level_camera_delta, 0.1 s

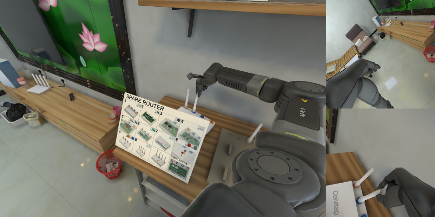R 217 460 663, 0 100 3, 0 -3 100, 0, tips 11 37 124, 17 56 125, 7 44 70, -9 40 63, -21 40 57. L -510 214 -121, 0 100 0, 76 0 -65, 96, tips 15 12 123, 21 -106 124, 4 -106 125, -13 -107 122, -28 -104 102. Base. Head -39 40. Camera 639, 1 66 75, 100 -1 0

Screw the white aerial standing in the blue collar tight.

R499500500t508512496i501488496m500500499r500500500l500500500 L500500500 B500500500
